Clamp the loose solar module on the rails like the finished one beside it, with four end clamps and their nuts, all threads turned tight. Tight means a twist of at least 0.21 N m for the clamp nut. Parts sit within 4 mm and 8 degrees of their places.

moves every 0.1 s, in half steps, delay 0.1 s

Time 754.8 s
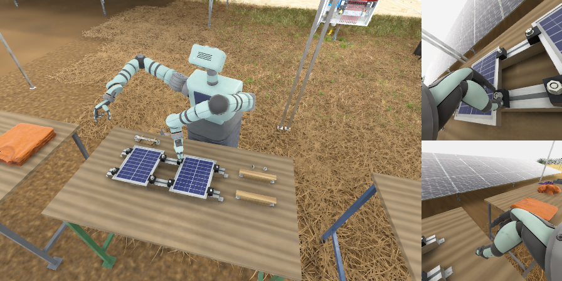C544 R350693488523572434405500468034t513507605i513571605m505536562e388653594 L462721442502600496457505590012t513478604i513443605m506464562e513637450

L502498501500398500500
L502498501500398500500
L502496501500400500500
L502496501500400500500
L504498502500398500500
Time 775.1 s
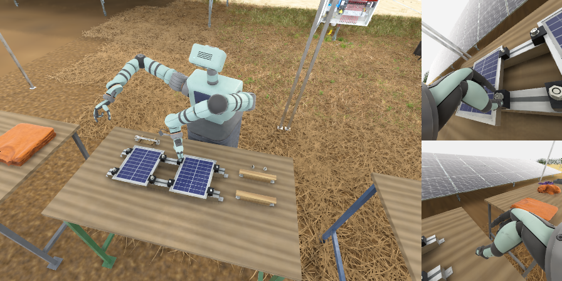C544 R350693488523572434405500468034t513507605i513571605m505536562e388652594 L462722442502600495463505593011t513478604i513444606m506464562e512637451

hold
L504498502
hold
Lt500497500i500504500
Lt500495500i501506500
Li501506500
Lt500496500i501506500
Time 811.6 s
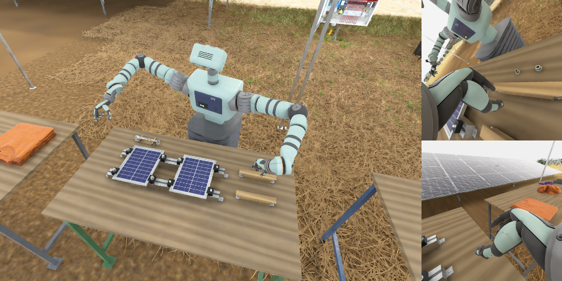C544 R350693488522572434405500468034t513507605i513571605m505536562e388652594 L567712413497600504557506418015t512480604i513442605m505463562e607648453

L499498502500500500500
hold
hold
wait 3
L498498504
hold
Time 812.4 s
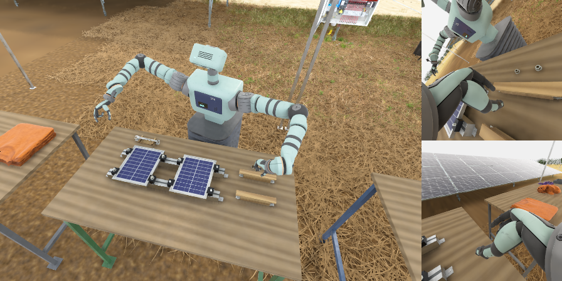C544 R350693488522572434405500468034t513507605i513571605m505536562e388652594 L567712413497600504557506418015t512480604i513442605m505463562e608648453

hold
hold
B496501500
B485502500
L504496505 B469504500
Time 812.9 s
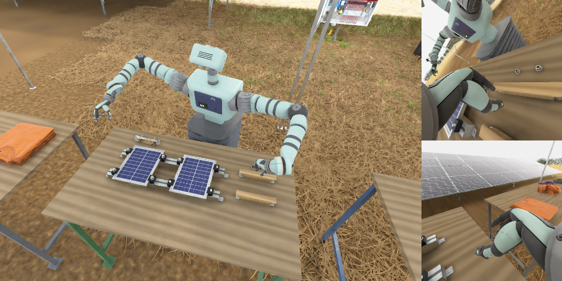C544 R350694488523572434405501468034t513507605i513571605m505536562e389652594 L567712414497600505557506418015t512480604i513442605m505463562e608648453

B456506500
L510490515497500501500 B449507500
L507494508 B449507499
B454506499
B466504500
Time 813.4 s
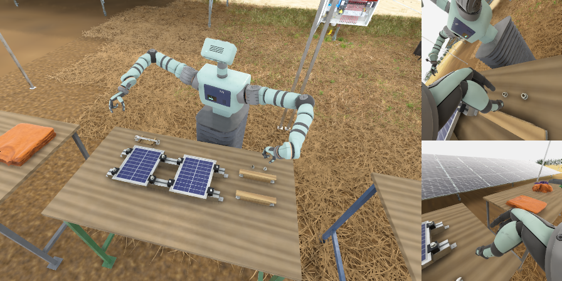C544 R366692511522571433405500468034t513507605i513571605m505536562e402652614 L583711436496600503557505418015t512480604i513442605m505463562e622648473

B481502500
hold
hold
hold
hold
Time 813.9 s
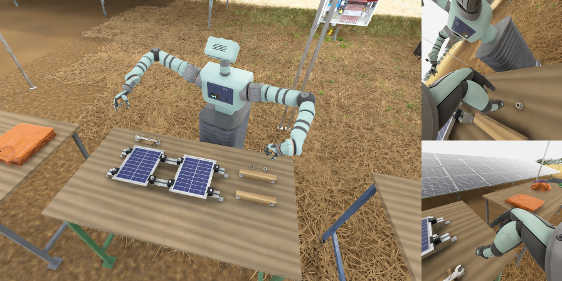C544 R369694515522572434405500468034t513507605i513571605m505536562e407652621 L585712440497600504557505418015t512480604i513442605m505463562e626648480

hold
hold
hold
hold
hold
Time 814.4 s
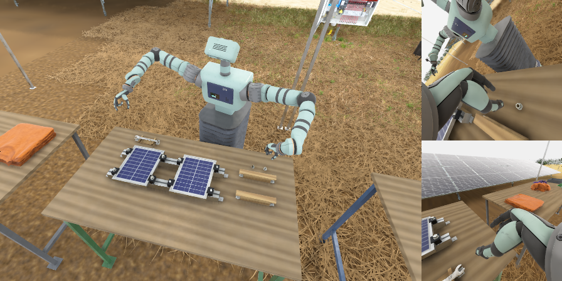C544 R369693515522572434405500468034t513507605i513571605m505536562e407652621 L586712441497600504557505418015t512480604i513442605m505463562e626648480

hold
L501510503
L501528503
L500554500500502500500
L498576499500504500500
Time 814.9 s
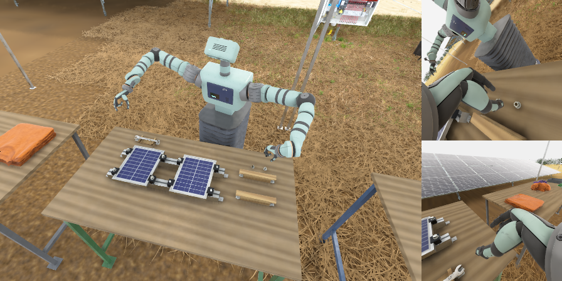C544 R369693516522572434405500468034t513507605i513571605m505536562e407652621 L585717440497600504557505418015t512480604i513442605m505463562e626649479

L498578499
L500568500500502500500
L499550502
L500534504
L500520504
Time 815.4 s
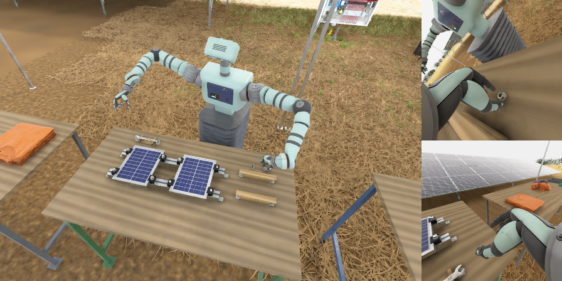C544 R369693515522572434405500468034t513507605i513571605m505536562e407652621 L585736440497600505555506416015t512480604i513442605m505463562e621655473

L501510503
hold
hold
hold
L501498503500502500500t500495500i500503500
L503498504500504500500
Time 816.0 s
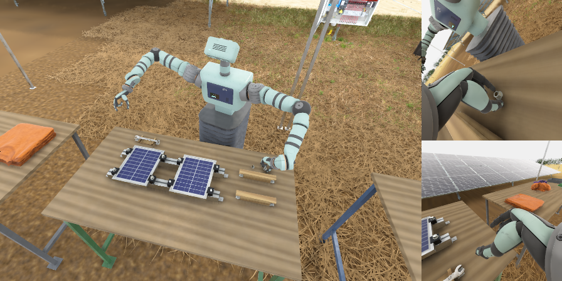C544 R369693515522572434405500468034t513507605i513571605m505536562e407652621 L585738440497600505554506416014t513479604i513442605m505463562e620656472

Lt500495500
Lt500496500i499503500
Lt500496500i499503500
Lt500496500i500503500
Lt500496500i500504500
Lt500496500i500504500
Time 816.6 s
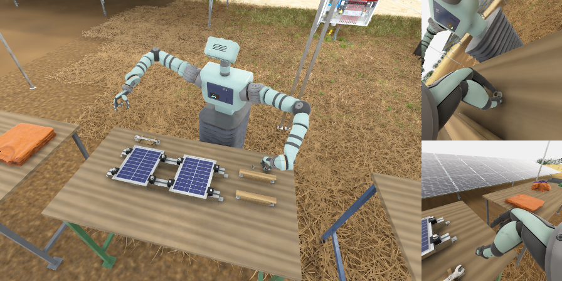C544 R369693515522572434405500468034t513507605i513571605m505536562e407652621 L585738440497600505553506416005t513472605i513447605m505463562e620656472

Lt500495500i500504500
Lt500497499i500502499
Lt501493498i501506498m500500498
Lt501489496i502510496m500500497
hold
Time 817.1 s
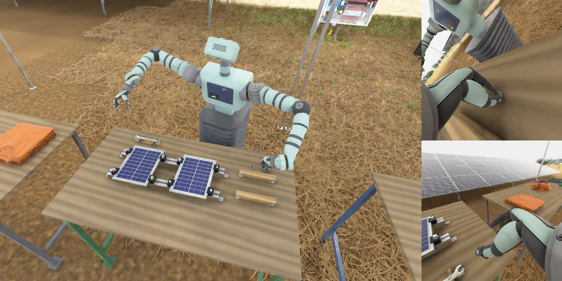C544 R369693515522572434405500468034t513507605i513571605m505536562e407652621 L585738440497600505553506416002t513471605i513449605m505463562e620656472

L502492501t501489496i502510497m500500497
L501484503
L501464503i501510497m500500497
L499442502t501490497
L487424500498494499500
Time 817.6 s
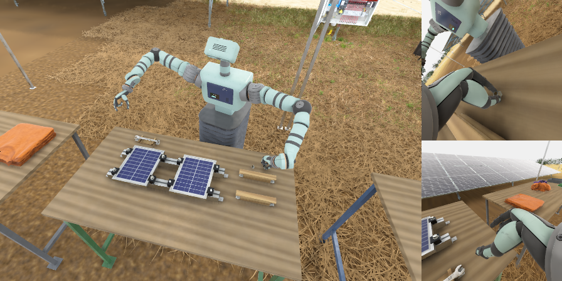C544 R369693515522572434405500468034t513507605i513571605m505536562e407652621 L585734440497600505553506415001t513469604i514449605m505463558e621655473

L471416498500488500500m500500498
L452424496500480500500e497476505
L436440492500472500500
L425462491501468503500m500500498
L421482491501466503500
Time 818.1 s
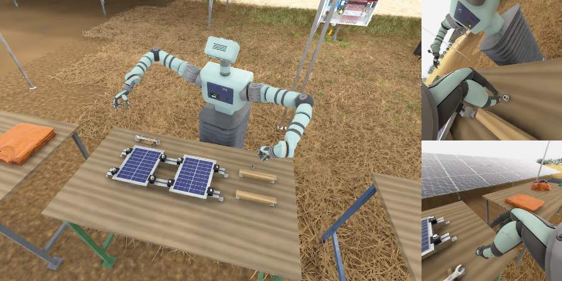C544 R369693516522572434405500468034t513507605i513571605m505536562e407651621 L575715439497600504565504424001t513470604i513449605m505463555e623648477

L419492490500466500500
L416496491499466502500m500499499
L416498491499464502500
L416500491499464502500
L416500491499464502500e464494478
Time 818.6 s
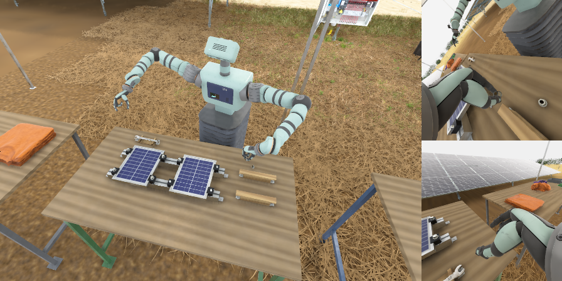C544 R369693515522572434405500468034t513507605i513571605m505536562e407652621 L552713436496600503586505449002t513470604i513449605m505462553e618648472

L416498491499464502500
L417498489499464502500
L419498490499464502500
L421500491499466502500
L427500492499468502500
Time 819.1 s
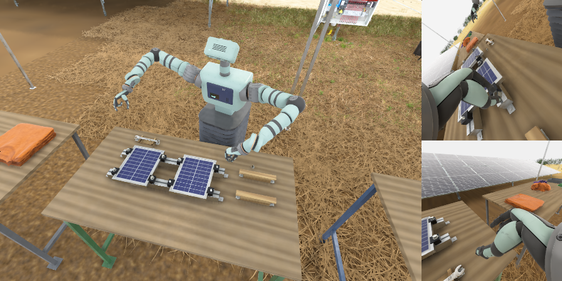C544 R369693515522572434405500468034t513507605i513571605m505536562e407652621 L526713432495600502599505484002t513470604i513449605m505462553e605645466

L447498494497476501500
L467498498497484501500
L485498499
L497498501499498502500
hold
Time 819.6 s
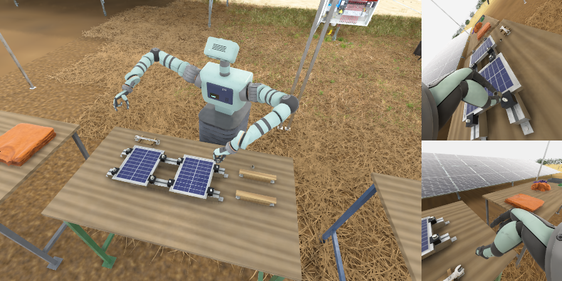C544 R369693516522572434405500468034t513507605i513571605m505536562e407652621 L515713431495600500600505499002t513470604i513449605m505462553e599643464

hold
hold
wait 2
L504498500
hold
hold
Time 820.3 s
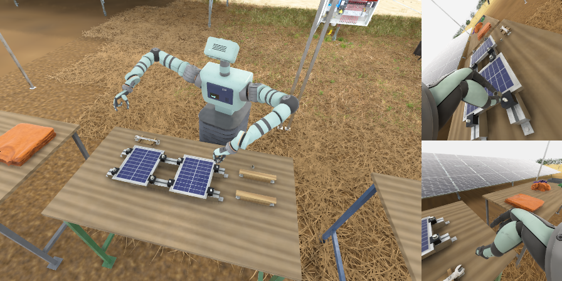C544 R369693515522572434405500468034t513507605i513571605m505536562e407652621 L516713431494600500600506499002t513470604i513449605m505462553e599643464

hold
B501500500
B504500499
L502498501 B505501499
hold
hold
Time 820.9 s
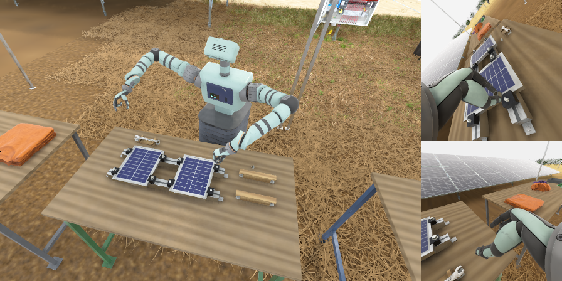C544 R368693515522572434405500468034t513507605i513571605m505536562e407652620 L515713430494600500600506499002t513470604i513449605m505462553e598643463

hold
hold
hold
hold
hold
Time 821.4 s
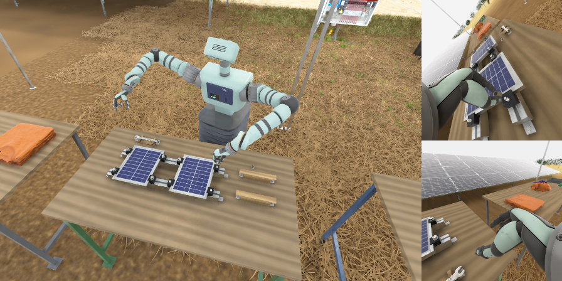C544 R368693515522572434405500468034t513507605i513571605m505536562e407652620 L515713430494600500600506499002t513470604i513449605m505462553e598643463

hold
hold
L503498504
L501504503
L502510501
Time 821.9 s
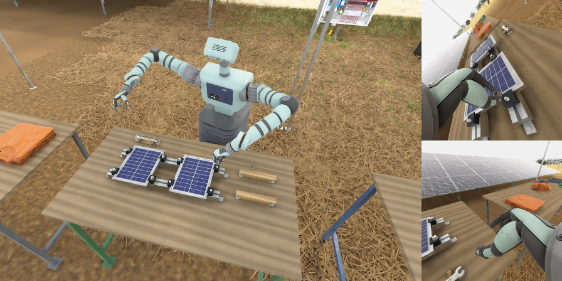C544 R368693514522572434405500468034t513507605i513571605m505536562e407652620 L515713430494600500600506499002t513470604i513449605m505462553e598643463

L502512501t503490497
L502514501
L501514503
L501510503
L501504503t500490497
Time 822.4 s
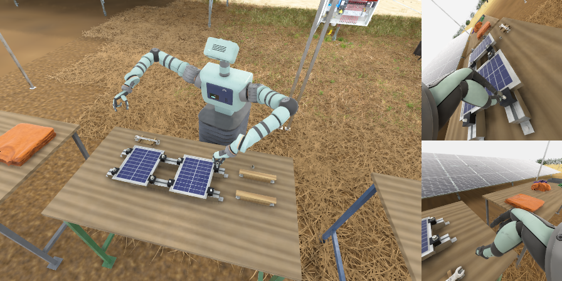C544 R368693514522572434405500468034t513507605i513571605m505536562e407652620 L515718430494600500600506499002t514470604i513449605m505462553e598646462

L502500501
hold
hold
L502498501
L502500501
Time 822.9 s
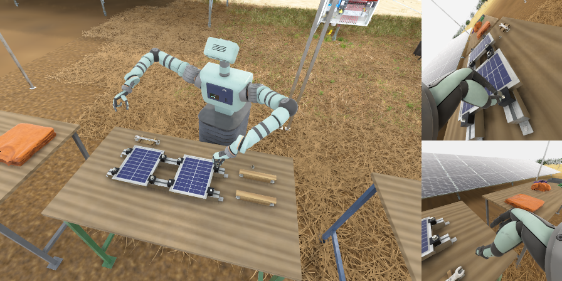C544 R368693514522572434405500468034t513507605i513571605m505536562e407652620 L515718430494600500600506499002t514470605i513449605m505462553e598646462

L502504501
L502506501
L504506502
hold
L502500501
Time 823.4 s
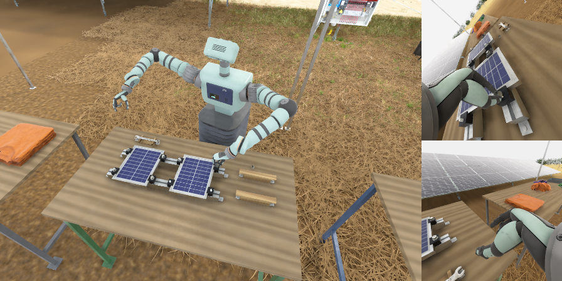C544 R368693514522572434405500468034t513507605i513571605m505536562e407652620 L515720430494600500600506499002t514470605i513449605m505462553e597647461

hold
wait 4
Lt500489496i502512496
L504498502
L504500502
L502500501500502500500
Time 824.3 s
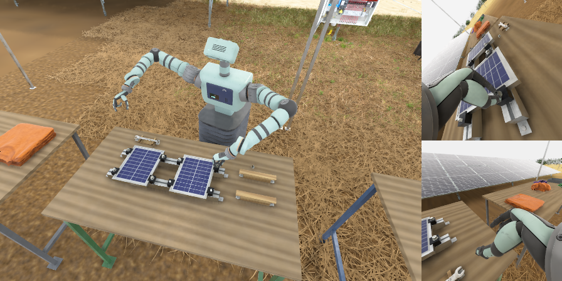C544 R368693514522572434405500468034t513507605i513571605m505536562e407652620 L515721430494600500600506499001t514470604i513449605m505462553e597647461

L502500501500520500500t500489496
L502500501500542500500
L502500501501566498500
L500500500501584498500
L500498500500594500500
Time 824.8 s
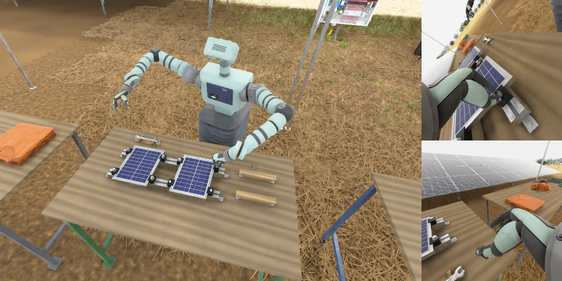C544 R368693514522572434405500468034t513507605i513571605m505536562e407652620 L515721430496600502592505462001t513469604i513449605m505462553e594652458

L500498500500596500500
L500500500500596500500
L502500501500594500500
L501498503499594497500
L501498503499596497500
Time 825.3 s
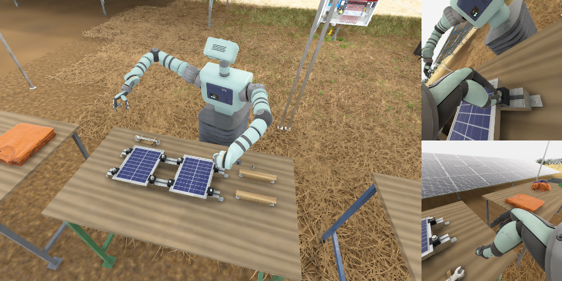C544 R368693515522572434405500468034t513507605i513571605m505536562e407652620 L514721429498600505528506404001t513469604i513449605m505462553e569659455

L501498503498596499500
L501498503498594499500
L501498503498594499500t499490497
L501498503496596498500
L503498504496598498500
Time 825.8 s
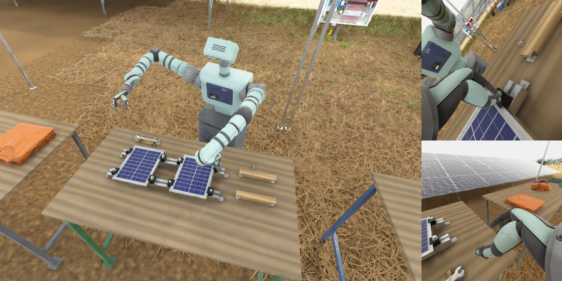C544 R368693515522572434405500468034t513507605i513571605m505536562e407652620 L514721430502600505443505418001t513469604i513448605m505462553e545660460

L504498502498596499500
L504498502498596499500
L504498502498596499500
L504498502498596499500
L504496502498596499500
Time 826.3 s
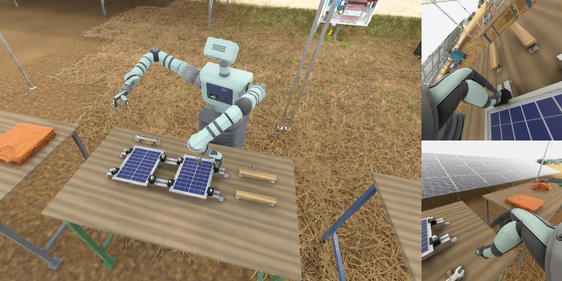C544 R368693515522572434405500468034t513507605i513571605m505536562e407652620 L514721430505600500400505503001t512469604i513448605m505462553e545645464

L504498502500596500500t501491497i502514495
L505498503500594500500
L506496501499594502500
L504498500499594502500
L504498500500592500500
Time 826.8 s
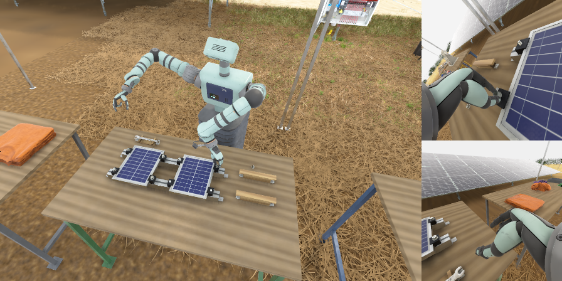C544 R368693514522572434405500468034t513507605i513571605m505536562e407652620 L514721430503600495434506575002t512470604i513450605m505462553e555636464

L504498500500592500500t502489496
L504498500502592501500
L504498500502594501500
L504498500502594501500
L504498500500590500500e597532494
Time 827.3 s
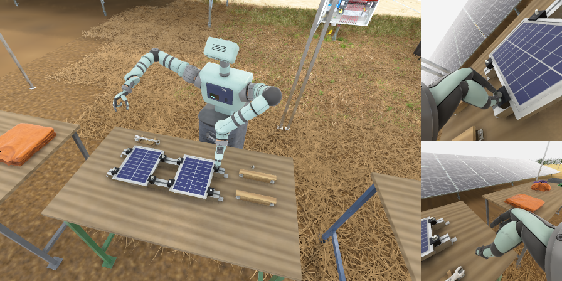C544 R368693514522572434405500468034t513507605i513571605m505536562e407652620 L515721430499600495518505598002t512470604i513450605m505462553e575632464

L504496500499574502500e580536496
L503496499501552503500
L502496501501528503500
L502496501
hold
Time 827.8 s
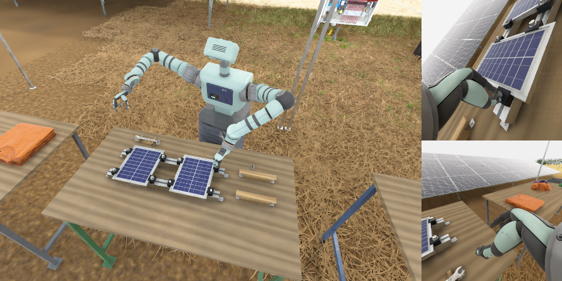C544 R368693514522572434405500468034t513507605i513571605m505536562e407652620 L515721430496600496564506577002t513470604i513450605m505462553e592637463

hold
Lt500491498i502509497
Lt500497499i501503499
Lt500501500i500499500
Lt500501500
Lt500502500i499498500
Lt500502500i500498500
Lt500506500i500496500m500500501
Lt500505500m500499503
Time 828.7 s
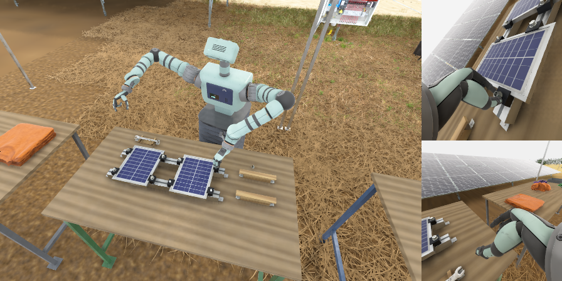C544 R368693514522572434405500468034t513507605i513571605m505536562e407652620 L515721430496600496563506577006t513473605i513446605m505462553e592637463

Lm500500504
Lm500501507
L502496501500498500500
L502496501500486500500m500500502
L503496504500468500500m500500502
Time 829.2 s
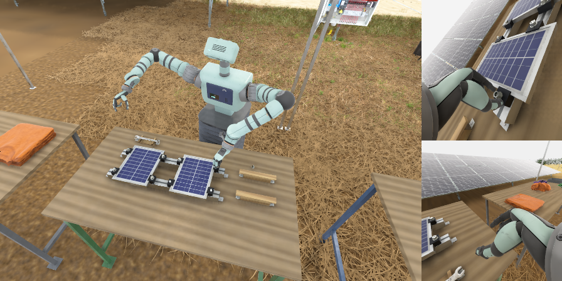C544 R368693514522572434405500468034t513507605i513571605m505536562e407652620 L515721430496600496560506580012t513478605i513443605m505463560e591637463

L503496504500440500500
L499496502500414500500
L498496504500402500500
L498498504498398499500m500500501
L499498502499398497500
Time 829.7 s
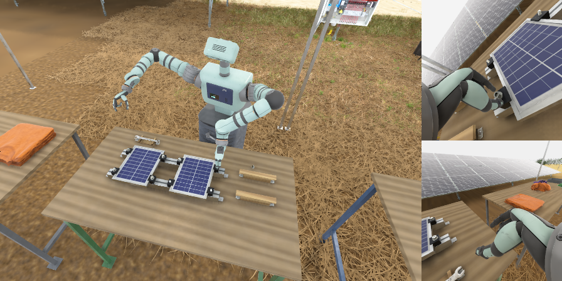C544 R368693514522572434405500468034t513507605i513571605m505536562e407652620 L515721430500600495487505599012t513478605i513443605m505463562e573636462

L499498502501400498500
L501498503500398500500
L502498501500400500500
L500496500500400500500
L500498500500400500500
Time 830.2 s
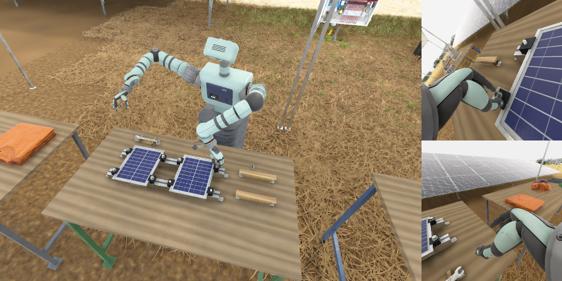C544 R368693514522572434405500468034t513507605i513571605m505536562e407652620 L514721430504600497416505554012t513478605i513443605m505463562e556639462

L500498500500400500500
L501498498500402500500
L503496499500402500500
L503496499500402500500
L504498497500402500500
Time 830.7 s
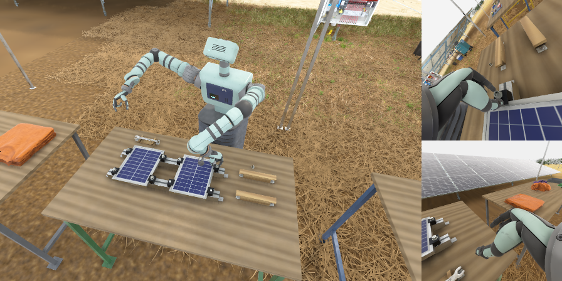C544 R368693514522572434405500468034t513507605i513571605m505536562e407652620 L513721430505600502407505463012t513478605i513443605m505463562e544651463

L505498498500400500500
L505498498500400500500
L507498499500402500500
L509498500500402500500
L508498502499400502500
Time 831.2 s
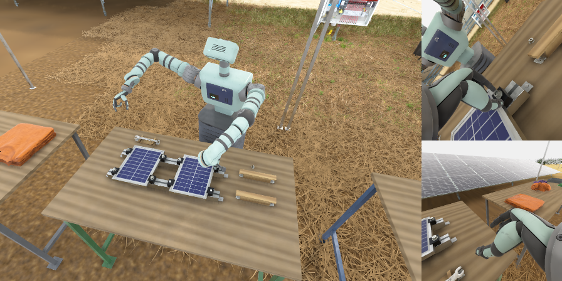C544 R368693514522572434405500468034t513507605i513571605m505536562e407652620 L514721429502600505485505401012t513478605i513443605m505463562e553662457

L508498502499400502500
L506496501499400502500
L505496503499400502500
L504496505499400502500
L503496504499400502500
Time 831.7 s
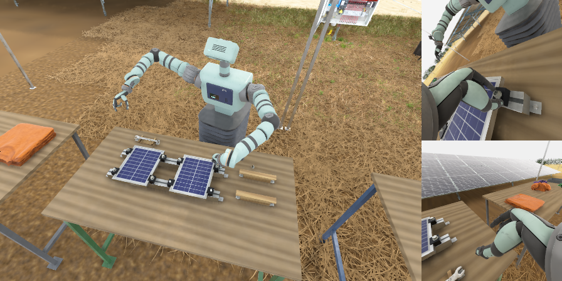C544 R368693514522572434405500468034t513507605i513571605m505536562e407652620 L515721429498600504565504424012t513478605i513443605m505463562e579663454

L503496504498404504500
L503496504498424504500
L502494505500450504500
L500496504501476503500
hold
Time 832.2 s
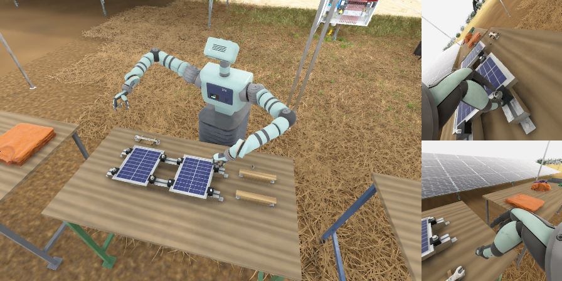C544 R368693514522572434405500468034t513507605i513571605m505536562e407652620 L515721430495600502598506483012t513478605i513443605m505463562e600660459

L502498501
hold
hold
hold
L501498503498492499500t500495500i500505500
L498500504497484501500
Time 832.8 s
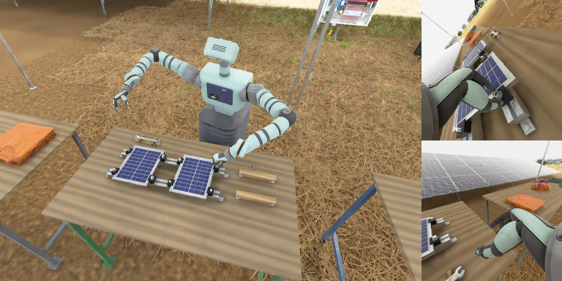C544 R368693514522572434405500468034t513507605i513571605m505536562e407652620 L515721430495600502599506484012t513478605i513443605m505463562e600660459

L498498504497488501500t500495500i500505500
Lt500495500i501505500
Lt500495500i501505500
L502496501500504500500t500500499i500504500
L502498501500520500500t500494498i500506498m500500499
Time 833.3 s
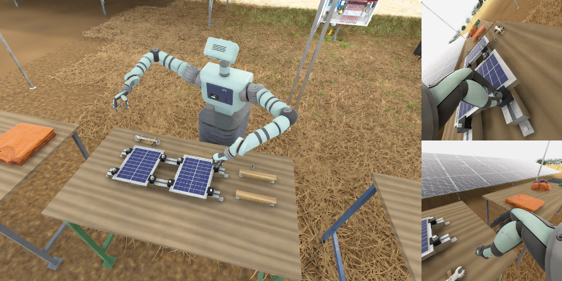C544 R368693514522572434405500468034t513507605i513571605m505536562e407652620 L514721430495600500599505491003t513472605i514450606m505463562e601659460

L502498501500540500500t501489496i502511496m500500497
L502498501500566500500t502484495i503515494
L502498501500586500500t501485495m500500497
L501498503500594500500t501485495i502515494m500500497
L503498504500596500500
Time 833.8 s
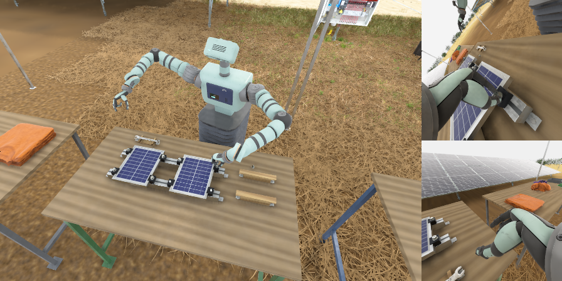C544 R368693514522572434405500468034t513507605i513571605m505536562e407652620 L514721430496600503579505440001t513470604i514450606m505463559e587664455

L503498504500596500500m500500497
L503498504498596499500
L503498504498596499500
L503498504498596499500m500500498
L503498504498596499500
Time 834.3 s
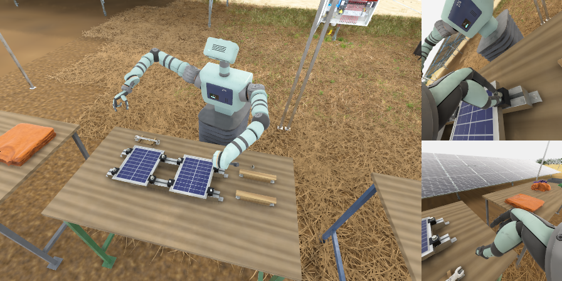C544 R368693514522572434405500468034t513507605i513571605m505536562e407652620 L514721430499600505502505400001t513471604i513450606m506463556e558663456

L503498504498596499500
L505498503498596499500m500499498
L505498503499598497500
L505498503499598497500
L506498501498596499500
